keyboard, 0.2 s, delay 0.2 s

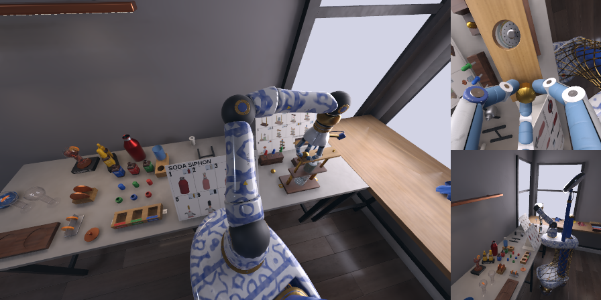R 356 510 429, 1 100 0, -57 0 -82, 21, tips 0 -18 147, 16 9 147, -16 9 146. Base. Camera 789, 0 75 67, 100 0 0

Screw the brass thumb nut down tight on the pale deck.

> q25 z6 thumb 0 -2 0 index 1 0 0 middle -2 1 0
